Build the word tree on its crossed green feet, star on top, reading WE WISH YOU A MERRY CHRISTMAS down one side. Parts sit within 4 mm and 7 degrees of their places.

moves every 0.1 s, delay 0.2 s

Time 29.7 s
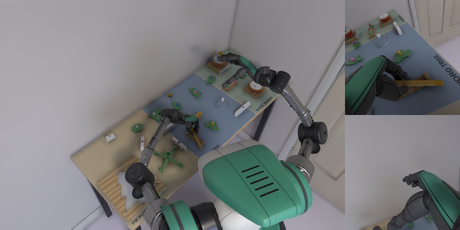C552 R545690460415552510490465593096t515488623i521606624m504606625r487607622l472604602e642741422 L524795463519597482426502433003t512463624i524445626m506446624r490460560l479460555e462758380

L491464486515510502500t508479492r500499498l500499498e478490487
L490471486515510502500
L489476486515510502500t507481493i498517493m500506497r499499498l500499498
L488480485515510502500t504485494
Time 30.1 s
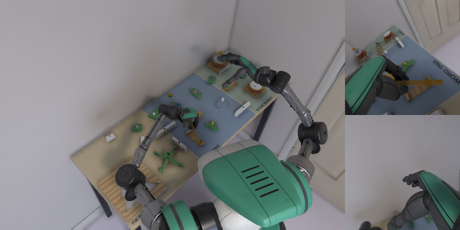C552 R545690460415552510490465593096t515488623i521606624m504606625r487607622l472604602e642741422 L521778458515599502418513445000t515458623i522448626m506449623r490459558l479460553e452755375

L488483485516510502500
L488485485516510502500t504484493i494511495r500498499l500499499
L488488484515509501500
L488489484515509502500
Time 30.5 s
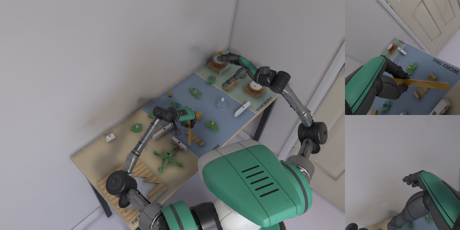C552 R545690460415552510490465593096t515488623i521606624m504606625r487607622l472604602e642741422 L516770453513596523410522462000t515458623i526451625m507450622r490458556l478459551e445756367

L487491485516510502500
L487492485516510502500
L487493485515510502500
L487494485515509502500
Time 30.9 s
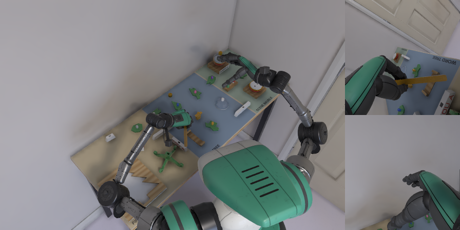C552 R545690460415552510490465593096t515488623i521606624m504606625r487607622l472604602e642741422 L510765447516589543405526480000t514459623i521449625m506450622r490457555l478458550e439759357

L487496485515509502500e489505475
L487497485515510502500e490504474
L487497485516510502500
L487499486516510502500
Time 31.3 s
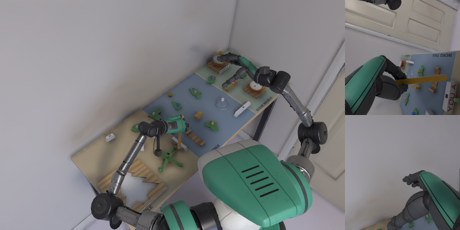C552 R545690460415552510490465593096t515488623i521606624m504606625r487607622l472604602e642741422 L505763442520578560403525499000t514459623i521449625m506450622r490457555l478458550e434761347

L487501486515510502500
L487501486515510502500
L487502487516509502500
L488503487516509503500t504484494
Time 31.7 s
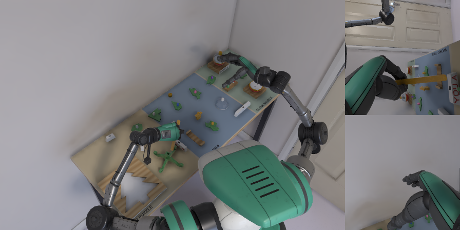C552 R545690460415552510490465593096t515488623i521606624m504606625r487607622l472604602e643741422 L500762436528563573404521519000t514459623i521449625m506450622r490457555l478458550e432765336

L488504487516510503500
L489506489516510502500
L489508490516509502500
L491509492514508502500e501506487
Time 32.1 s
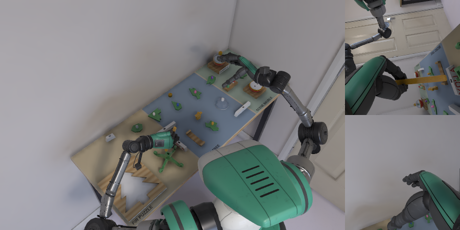C552 R545690460415552510490465593096t515488623i521606624m504606625r487607622l472604602e643741422 L495762431537546581407511536000t514459623i521450625m506450622r490457555l478458550e432768327

L494508495511507502500
L497506498507505501500
hold
hold
